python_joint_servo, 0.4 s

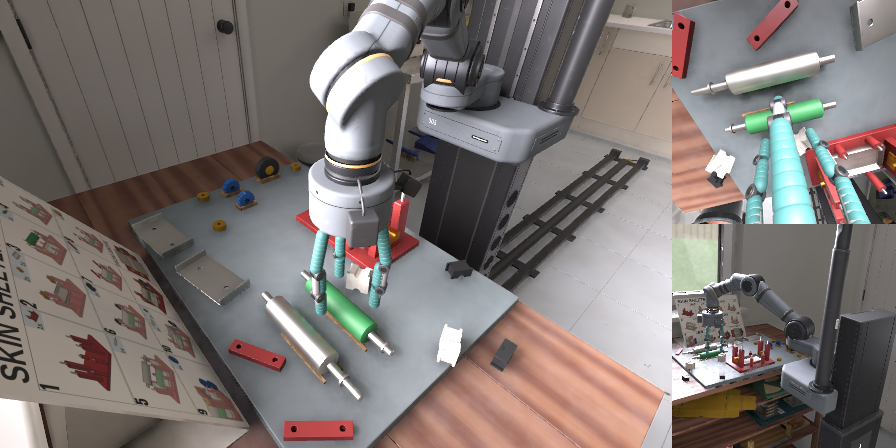R joints -12 -10 52 64 -21 76 -29, 650 207 66, -1 0 -100, 49 -87 0, 74. Torso joints 745. Base. Camera 914 474 467, -54 -60 -60, -76 65 3
arm.servo_j([-0.205, -0.176, 0.905, 1.122, -0.372, 1.326, -0.506])
arm.gripper.move(0.074)
torso.move(0.745)
base.move(0.000, 0.000, 0.000)

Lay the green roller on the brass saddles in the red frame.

arm.servo_j([-0.197, -0.186, 0.929, 1.174, -0.333, 1.222, -0.471])
arm.gripper.move(0.040)
